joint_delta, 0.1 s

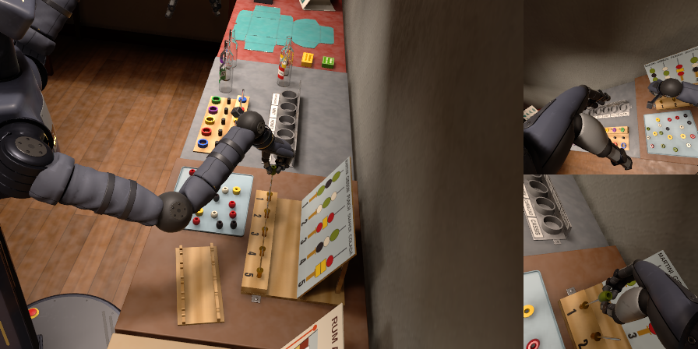R joints 61 12 -46 69 32 -76 25, 703 -69 1019, 0 0 -100, 98 21 0, 11, tips 16 34 124, 24 62 126, 6 57 124, -10 43 56, -22 42 51. L joints 139 21 -88 80 100 -98 60, 491 54 1453, 0 0 -100, -100 0 0, 96, tips 15 12 123, 21 -106 124, 4 -106 125, -13 -107 122, -28 -104 102. Torso joints 772. Base. Camera 195 -1145 1977, 31 71 -64, 94 -33 9

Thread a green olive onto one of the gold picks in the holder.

R484498496486491525498489t502514495i498490497m500496499r500500500l501499501 L499499499497499501498500 B500500500
